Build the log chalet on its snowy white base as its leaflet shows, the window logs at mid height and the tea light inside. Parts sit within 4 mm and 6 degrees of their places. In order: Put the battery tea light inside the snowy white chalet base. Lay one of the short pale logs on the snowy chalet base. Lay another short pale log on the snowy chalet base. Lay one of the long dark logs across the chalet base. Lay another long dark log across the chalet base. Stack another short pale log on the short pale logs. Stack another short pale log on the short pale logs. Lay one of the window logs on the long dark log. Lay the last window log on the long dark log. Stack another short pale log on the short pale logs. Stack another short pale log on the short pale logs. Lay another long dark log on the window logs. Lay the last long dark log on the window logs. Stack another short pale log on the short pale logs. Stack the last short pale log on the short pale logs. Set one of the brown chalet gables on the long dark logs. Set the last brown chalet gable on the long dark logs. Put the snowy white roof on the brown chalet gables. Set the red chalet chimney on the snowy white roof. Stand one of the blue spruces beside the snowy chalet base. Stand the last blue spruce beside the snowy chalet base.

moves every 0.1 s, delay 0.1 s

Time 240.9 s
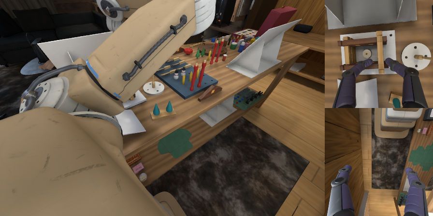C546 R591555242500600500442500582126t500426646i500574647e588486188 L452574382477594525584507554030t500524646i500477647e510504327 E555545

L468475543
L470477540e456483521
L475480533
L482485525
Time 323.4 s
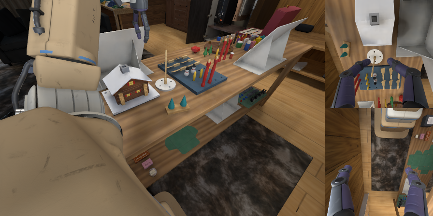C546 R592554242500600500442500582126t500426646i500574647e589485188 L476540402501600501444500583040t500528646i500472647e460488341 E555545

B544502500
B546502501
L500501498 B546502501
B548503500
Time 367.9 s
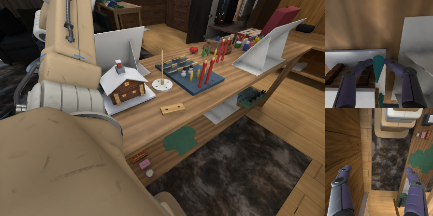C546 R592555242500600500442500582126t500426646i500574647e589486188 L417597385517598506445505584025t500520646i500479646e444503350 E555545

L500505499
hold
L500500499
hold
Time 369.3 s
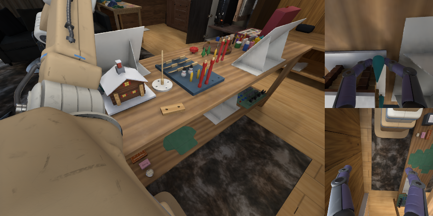C546 R592555242500600500442500582126t500426646i500574647e589486188 L417598385517598506445504584025t500520646i500479646e444504351 E555545

Lt500496499i500506499
Lt500501500i500499500
Lt500503500i500498500
Lt500504500i500496500
Lt500512500i500489500
hold
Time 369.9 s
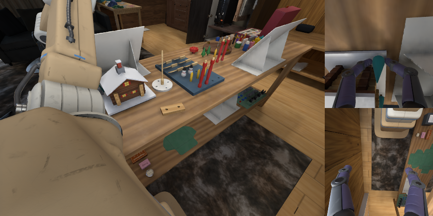C546 R592555242500600500442500582126t500426646i500574647e589486188 L417599385517598506445505584029t500522646i500477647e443504351 E555545

Li500493500
hold
hold
hold
L499498498
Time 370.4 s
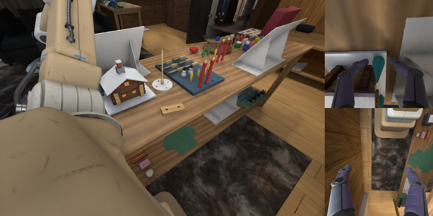C546 R592555242500600500442500582126t500426646i500574647e589486188 L417599385517598506445505584050t500533646i500467647e444504351 E555545

L497493496
L492483493
L488471491
L490458493500500501500
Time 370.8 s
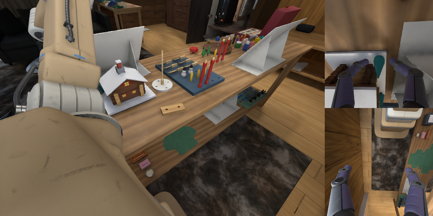C546 R592555242500600500442500582126t500426646i500574647e589486188 L415594383517598506445504583050t500533646i500467647e443502350 E555545

L497449497499500502500
L506443503499500502500
L513441507499500502500
L518442511499500502500
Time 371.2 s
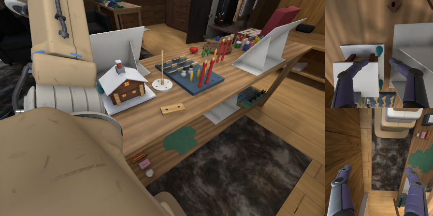C546 R592555242500600500442500582126t500426646i500574647e589486188 L415573383514599506445503583050t500533646i500467647e444492343 E555545

L523445514498500503500
L528458517498500504500
L535472522498500505500
L534487521498500504500
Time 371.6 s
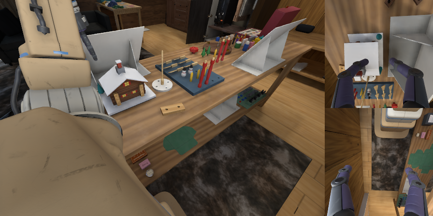C546 R592555242500600500442500582126t500426646i500574647e589486188 L425552390509600503445502583050t500533646i500467647e444484336 E555545

L527496516499500503500
L517501509
hold
hold
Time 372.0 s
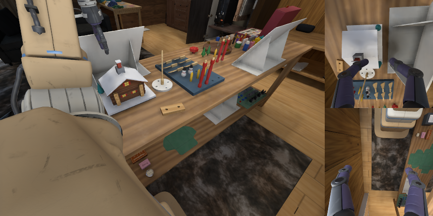C546 R592555242500600500442500582126t500426646i500574647e589486188 L434550397505600501444502583050t500533646i500467647e446486337 E555545

hold
hold
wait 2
L500501497
hold
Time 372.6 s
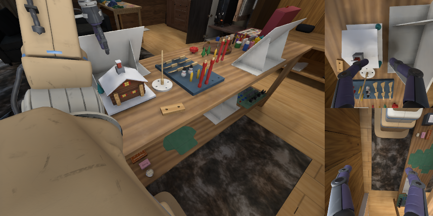C546 R592555242500600500442500582126t500426646i500574647e589486188 L434550397505600502444502583050t500533646i500467647e446486338 E555545

hold
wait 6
L500497492t500512500i500488500
L500493485t500524500i500476500
L501486476t500523500i500476500
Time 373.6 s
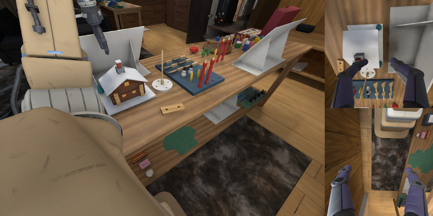C546 R592555242500600500442500582126t500426646i500574647e589486187 L434549395505600502444502583060t500539646i500463647e447485337 E555545

L501481468500500501500
L501477461
L500477459499500501500
L500477458498500501500
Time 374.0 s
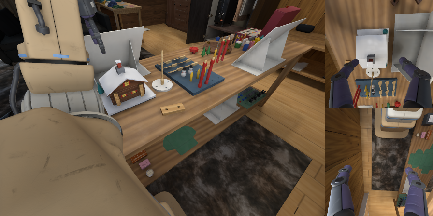C546 R592555242500600500442500582126t500426646i500574647e589486188 L435542385504600503444500583098t500558646i500443647e454477329 E555545

L500477458
L500477459e507487472
L500479463499500501500e505491479
L500486471
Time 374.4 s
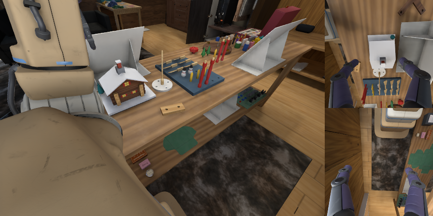C546 R592555242500600500442500582126t500426646i500574647e589486188 L435531367503600502444500583100t500558646i500442647e460471317 E555545

L500494480499500501500
L499498488
hold
hold
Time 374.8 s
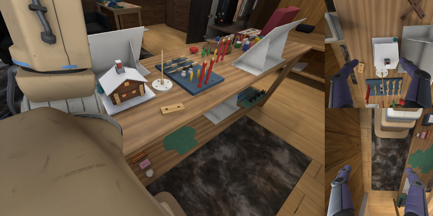C546 R592555242500600500442500582126t500426646i500574647e589486188 L435527361502600502444500583100t500558646i500442647e463469312 E555545

hold
hold
hold
hold
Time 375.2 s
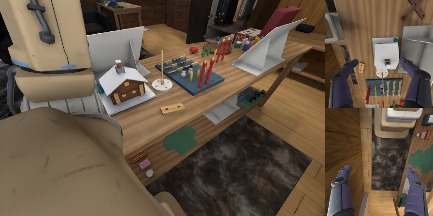C546 R592555242500600500442500582126t500426646i500574647e589486188 L435528360502600501444500583100t500558646i500442647e463469312 E555545

hold
hold
hold
hold
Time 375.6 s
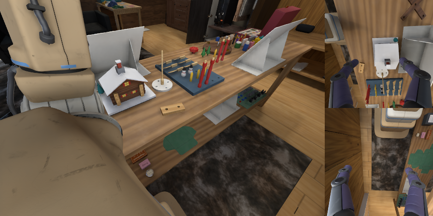C546 R592555242500600500442500582126t500426646i500574647e589486188 L435528360502600501444500583100t500558646i500442647e462469312 E555545

hold
hold
hold
hold
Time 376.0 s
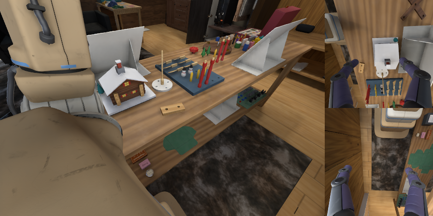C546 R592555242500600500442500582126t500426646i500574647e589486188 L435528360502600501444500583100t500558646i500442647e462469312 E555545

done
